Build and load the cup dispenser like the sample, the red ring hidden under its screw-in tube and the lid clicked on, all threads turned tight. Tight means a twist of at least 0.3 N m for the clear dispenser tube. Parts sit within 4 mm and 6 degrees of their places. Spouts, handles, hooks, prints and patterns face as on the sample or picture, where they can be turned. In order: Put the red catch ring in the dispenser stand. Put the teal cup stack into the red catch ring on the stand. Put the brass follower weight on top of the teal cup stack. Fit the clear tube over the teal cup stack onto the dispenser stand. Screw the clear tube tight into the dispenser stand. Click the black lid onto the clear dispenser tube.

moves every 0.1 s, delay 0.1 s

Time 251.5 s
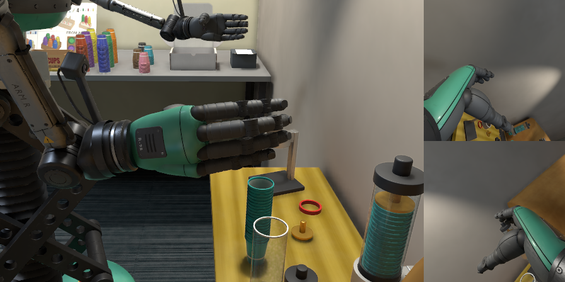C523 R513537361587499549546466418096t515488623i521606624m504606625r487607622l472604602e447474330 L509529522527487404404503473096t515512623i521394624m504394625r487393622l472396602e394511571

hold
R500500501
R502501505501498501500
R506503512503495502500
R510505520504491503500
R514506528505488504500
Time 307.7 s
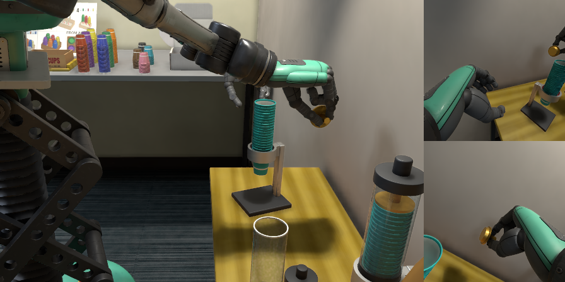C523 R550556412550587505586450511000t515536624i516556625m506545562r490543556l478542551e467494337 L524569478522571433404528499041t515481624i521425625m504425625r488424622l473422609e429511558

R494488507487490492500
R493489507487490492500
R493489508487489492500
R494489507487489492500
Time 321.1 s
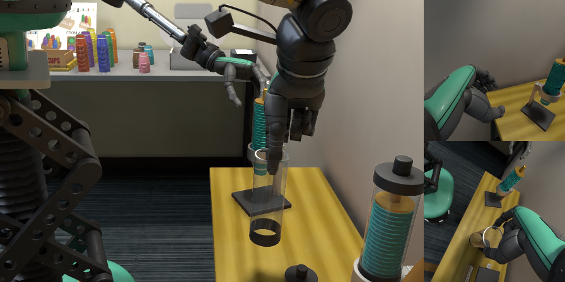C523 R524558376493598481508520598026t516518624i517574625m506545563r490543556l478542550e456481332 L524569478522571433404528499041t515481624i521425625m504425625r488424622l473422609e429511558

R501471525501480501500
R501472525501480501500
R501472526501480500500
R501472526501479500500
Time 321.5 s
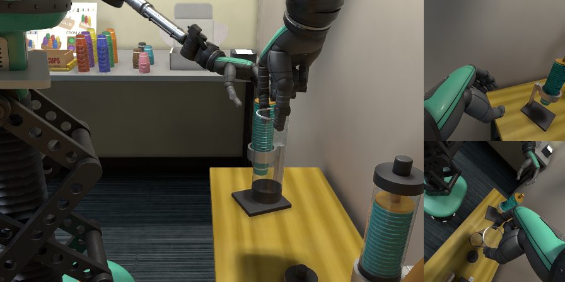C523 R525546387498598480480519596026t516518624i517574625m506545563r490543556l478542550e462485334 L524569478522571433404528499041t515481624i521425625m504425625r488424622l473422609e429511558

R501472526501480500500
R501473527501480501500
R501473527501480501500
R501473527500480501500
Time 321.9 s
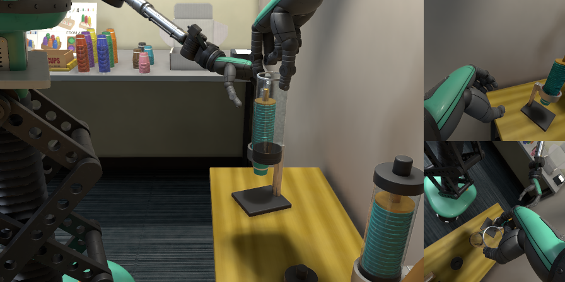C523 R525535397503598482453517587026t516518624i517574625m506545563r490543556l478542550e471490339 L524569478522571433404528499041t515481624i521425625m504425625r488424622l473422609e429511558

R501473527500480500500
R502473528501479500500e528502526
R501474528501479500500e527500528
R501475529501480501500e526499530
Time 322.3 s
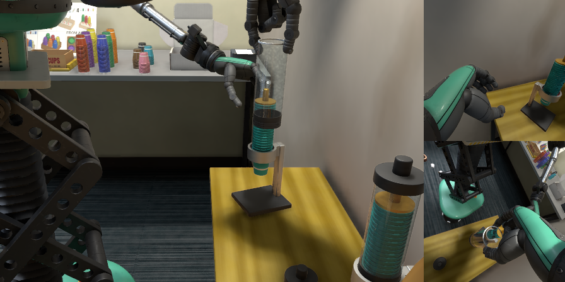C523 R526526407507598484433517573026t516518624i517574625m506545563r490543556l478542550e482493349 L524569478522571433404528499041t515481624i521425625m504425625r488424622l473422609e429511558

R501476529501480501500e524493530
R501477530501480500500e522485529
R501480531501480500500e520478529
R501488532500480500500e517480529
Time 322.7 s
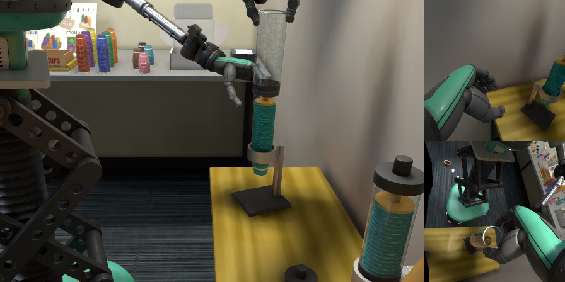C523 R527515420511599489413515548026t516518624i517574625m506545563r490543556l478542550e492490361 L524569477522571433404528499041t515481624i521425625m504425625r488424622l473422609e429511558

R502498530500481500500e514482527
R501510521501483500500e508490517
R501518510501487500500e503495507
R500520503501491500500e501499502
